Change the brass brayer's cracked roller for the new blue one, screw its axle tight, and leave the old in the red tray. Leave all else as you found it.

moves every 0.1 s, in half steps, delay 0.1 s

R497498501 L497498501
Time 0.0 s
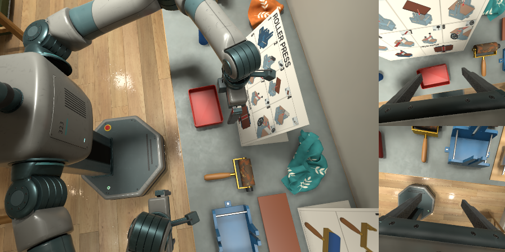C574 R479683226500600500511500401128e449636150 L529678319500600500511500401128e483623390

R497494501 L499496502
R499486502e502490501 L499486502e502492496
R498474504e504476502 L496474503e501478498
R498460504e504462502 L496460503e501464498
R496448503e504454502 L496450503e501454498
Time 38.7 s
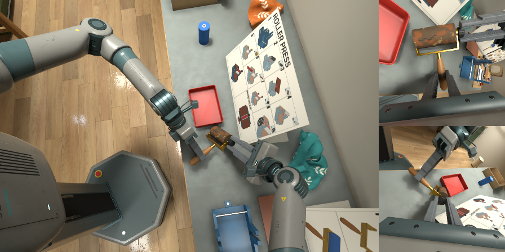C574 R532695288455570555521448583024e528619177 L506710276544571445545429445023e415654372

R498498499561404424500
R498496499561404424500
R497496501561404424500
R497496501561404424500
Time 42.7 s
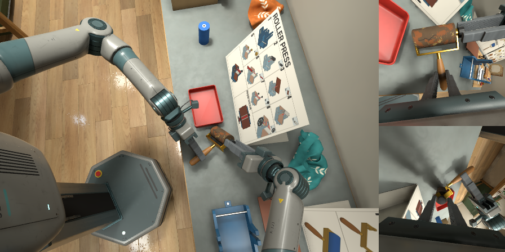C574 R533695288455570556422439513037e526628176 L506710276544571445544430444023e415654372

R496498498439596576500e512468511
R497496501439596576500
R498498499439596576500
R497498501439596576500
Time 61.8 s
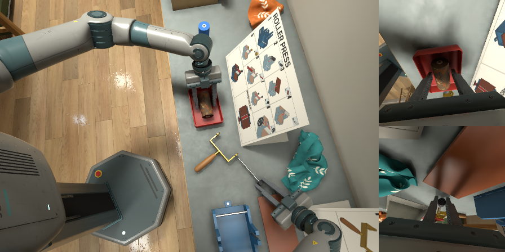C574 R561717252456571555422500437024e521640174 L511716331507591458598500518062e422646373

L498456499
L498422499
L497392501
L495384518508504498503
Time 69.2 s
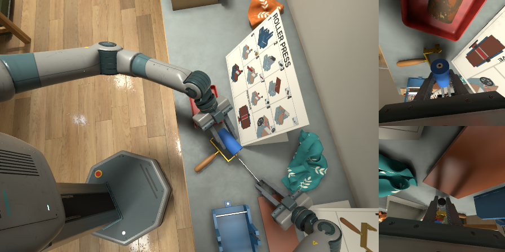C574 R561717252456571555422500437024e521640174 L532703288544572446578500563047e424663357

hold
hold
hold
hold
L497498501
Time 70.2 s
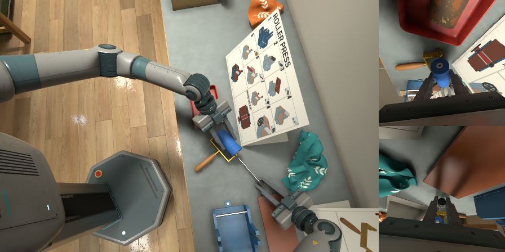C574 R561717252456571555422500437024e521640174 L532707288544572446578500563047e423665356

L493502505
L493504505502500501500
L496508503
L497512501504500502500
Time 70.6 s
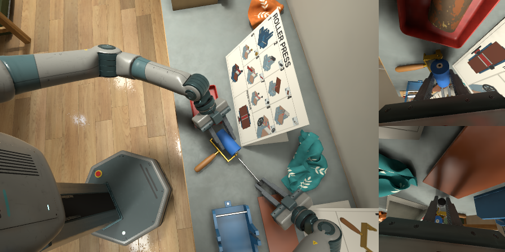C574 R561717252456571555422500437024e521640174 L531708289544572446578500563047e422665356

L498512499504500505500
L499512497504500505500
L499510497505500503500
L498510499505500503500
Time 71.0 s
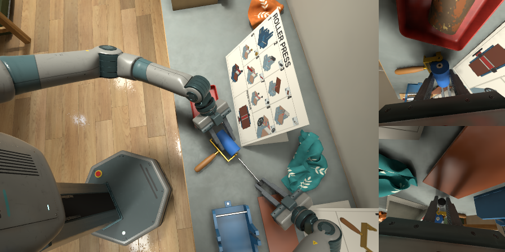C574 R561717252456571555422500437024e521640174 L531711289542574448578500563047e424665354

L498510499
L497512501504500502500
L497512501e508496498
L497512501
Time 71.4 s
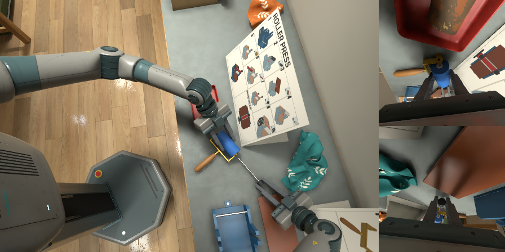C574 R561717252456571555422500437024e521640174 L532713288541576450578500563047e425665353

L497510501
L497510501
L497508501
L497504501
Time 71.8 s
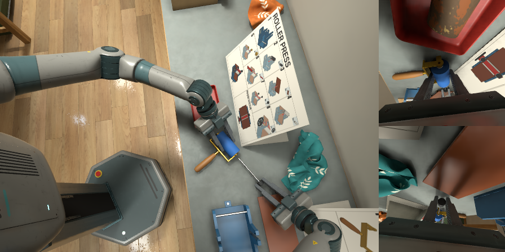C574 R561717252456571555422500437024e521640174 L532715288541577450578500563047e425665353

hold
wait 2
R496496503
R494496506
R493494510
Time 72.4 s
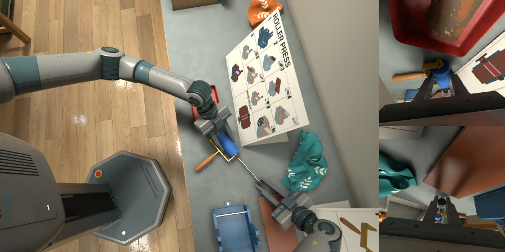C574 R561717252456571555422500437024e521640174 L532716288541577450578500563047e424665353

R490494510
R490496510
R490496510
R488496509
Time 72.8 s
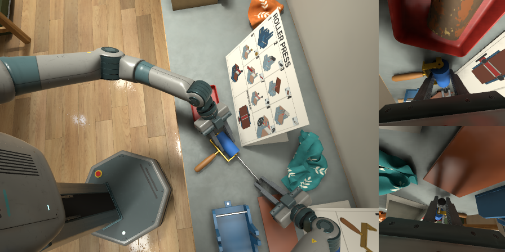C574 R560717254456571555422500437024e521640174 L532716288541577450578500563047e424665353

R487496511
R487498511
R487498511
R490496510
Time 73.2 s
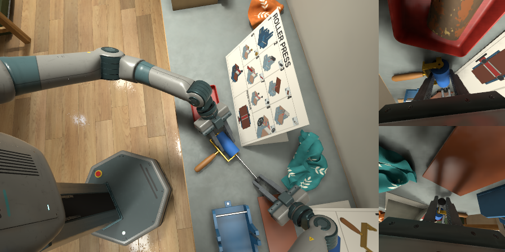C574 R558717256456571555422500437024e521640174 L532716288541577450578500563047e424665353

hold
hold
hold
hold
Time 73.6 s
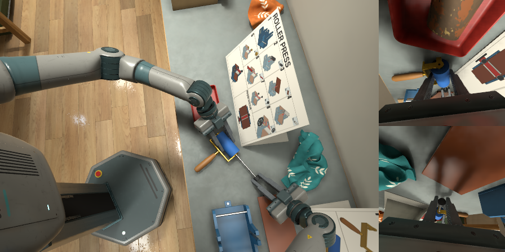C574 R557717257456571555422500437024e521640174 L532716288541577450578500563047e424665353

hold
R486496513
R475498525
R463498539
R457498547
R453496554
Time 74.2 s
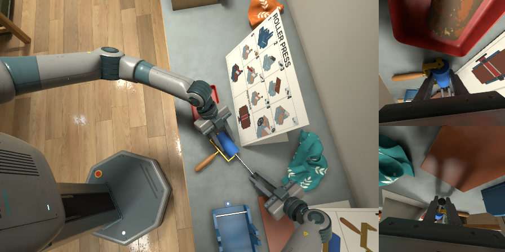C574 R554717261456571555422500437024e520641173 L532716288541577450578500563047e424665353

R452496556
R453498554
R457498550
R465498540
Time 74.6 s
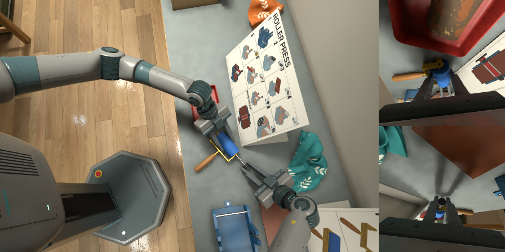C574 R546717270456571555422500437024e520642175 L532716288541577450578500563047e424665353

R472498530
R480496521e504498514
R482496517
R485496515
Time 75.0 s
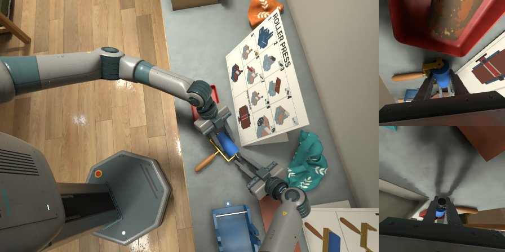C574 R542717275456571555422500437024e520643175 L532716288541577450578500563047e424665353

R486498513
R490498510
hold
hold
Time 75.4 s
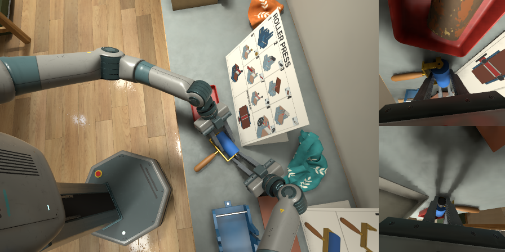C574 R541717277456571555422500437024e520642176 L531716289540577450578500563047e424665353

hold
R494496503500500500518 L499498497500500500510
L499498497500500500503
hold
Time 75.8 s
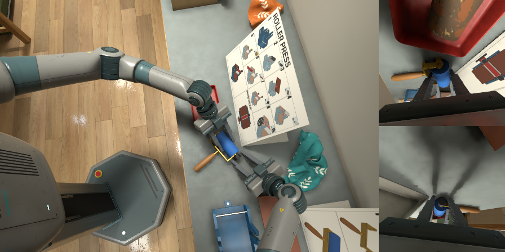C574 R540717277456571555422500437042e520642176 L531716289540577450578500563057e424665353

R497498501
R503490495 L497484501
R510476485 L497458501
R521462473 L494432499503506499500
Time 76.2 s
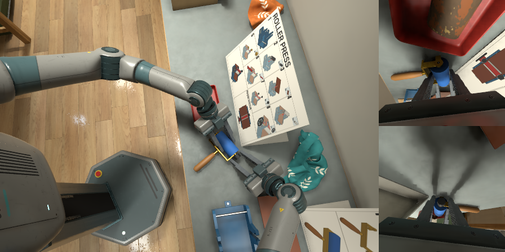C574 R541716277455571555422500437042e520642176 L532714288540577450578500563050e425665353

R526452464 L489414494507516499500
R526452464 L480424487514532499500
R522458468 L474452481524548497500
R515468476 L468482476530558498508e554446497
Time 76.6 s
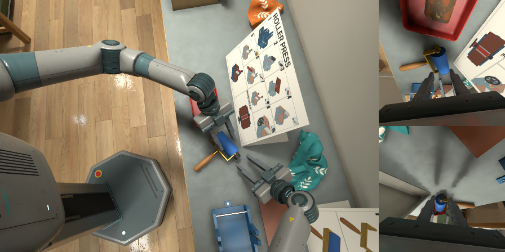C574 R546708271456571555422500437042e521637171 L529702287534580450586495550050e430658356

L465496477533564497500e556446489
L463500476533566497503e557448483
R498496499 L464500478534568496500
L464500478534568496504
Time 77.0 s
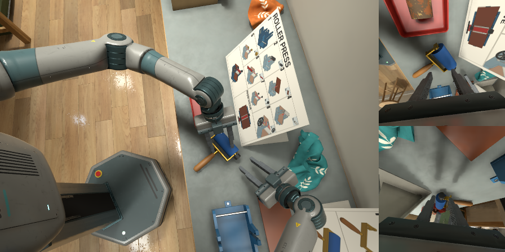C574 R547706269456571555422500437042e522636170 L525702283520588456598487518061e437651355

L466500479534568496500
L466500479535566498503
L467500480535566498500
L467498480535566498503
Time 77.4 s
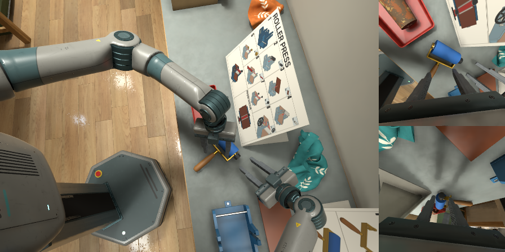C574 R547706269455571555422500437042e522636170 L519703279507595470596486476068e445644351

L468498483534566496500
L471498482533562497500e544458460
L474498486530556496500
L479498489526548498504
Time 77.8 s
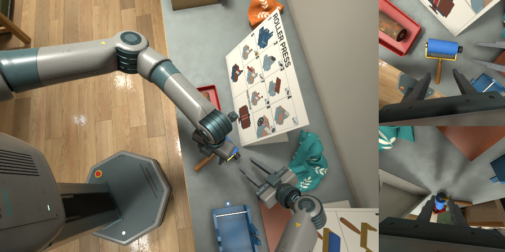C574 R547706269455571555422500437042e522636170 L514703275500600490577493436071e454635343

L482498491519538499500
L488496493514526499500
L491498495507514499500
hold
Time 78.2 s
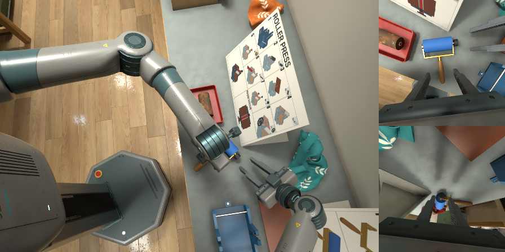C574 R547706269455571555422500437042e522636170 L512703274500600500564500423075e457633340

L497498501
hold
L497498501500500500500
R497492501 L496502500500500500481
R494470503 L488522496
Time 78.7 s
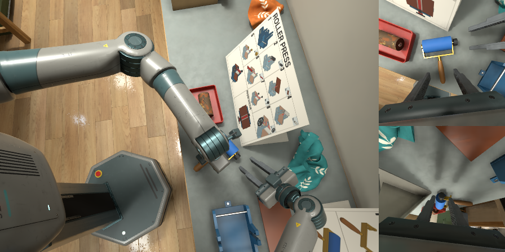C574 R547706269455571555422500437042e522636170 L512703274500600500563500423064e457633340

R491440509 L480546491500500500483
R488410514 L476564489
R487396516 L479570493500500500497
R487402516 L486566497
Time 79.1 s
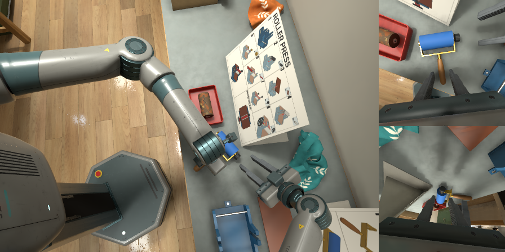C574 R546696271456571555422500437042e523633168 L509710273500600500563500423044e456637339

R489420512 L492558498
R491450509499498502500 L496538500
R494474503 L498518499
Le501496498
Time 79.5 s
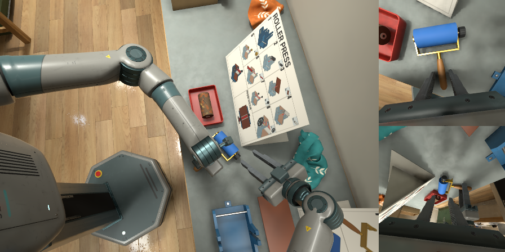C574 R545684272455571555422500437042e524627167 L508720272499600500563500423044e454642337

hold
hold
L497498501500500500460
L497498501500500500460
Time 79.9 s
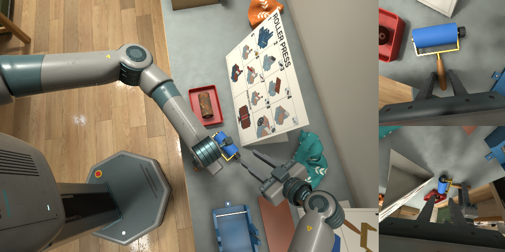C574 R544684272455571554423499437042e524627167 L508720272500600500563500423039e454642337

L497498501500500500461
L497498501
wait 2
R494498506509484487500 L497492501492500493500
R491500509521468473500 L496486503484500487500
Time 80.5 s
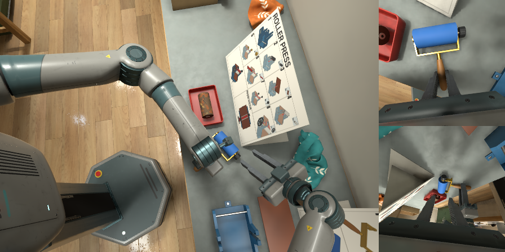C574 R544684272455571554423500436042e524627167 L508720272500600500563500423023e454642337

R485502515529454463500 L496480503475500480500
R481504519533450461500 L495474504469500474500
R478506524533450461500 L493472505462498468500
R478508524533450461500e499514518 L492470507458498464500
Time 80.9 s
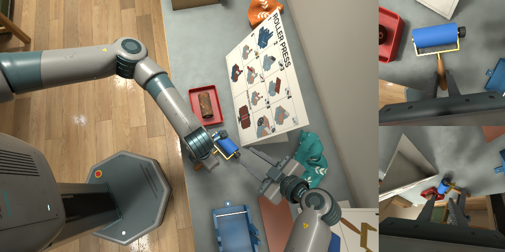C574 R542685275455571555444525421042e524630168 L508717272511598486562482424023e445646350

R477508526531450460500 L490470510456498463500
R477506526531450460500 L489468512455500462500
R477506526531448460500 L489470512458500464500e391538571
R479506523533448461500 L488474514462500466500e398534559
